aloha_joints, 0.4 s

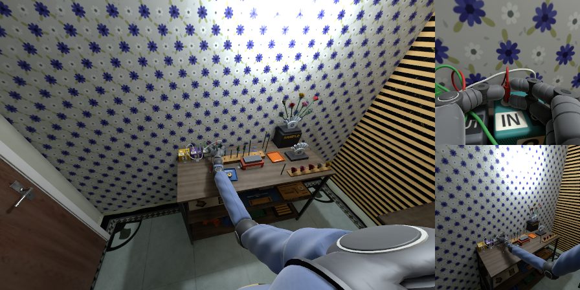R joints 24 2 1 63 16 -2 93, 1099 -380 94, 95 -31 -8, -31 -95 -1, 7, tips 0 -16 158, 15 13 160, -15 13 159. Torso joints 931. Base. Head -20 38. Camera 136 -34 899, 74 -27 -62, -34 -94 0
[0.423, 0.034, 0.019, 1.098, 0.283, -0.035, 1.619, 0.04, 0.000, -0.016, 0.158, 0.015, 0.013, 0.160, -0.015, 0.013, 0.159, 0.931, 0.000, 0.000, 0.000, -0.352, 0.666]

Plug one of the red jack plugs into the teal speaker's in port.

[0.453, -0.016, 0.037, 1.070, 0.393, -0.010, 1.582, 0.10, 0.000, -0.019, 0.159, 0.015, 0.017, 0.160, -0.015, 0.019, 0.160, 0.932, 0.000, 0.000, 0.000, -0.351, 0.667]
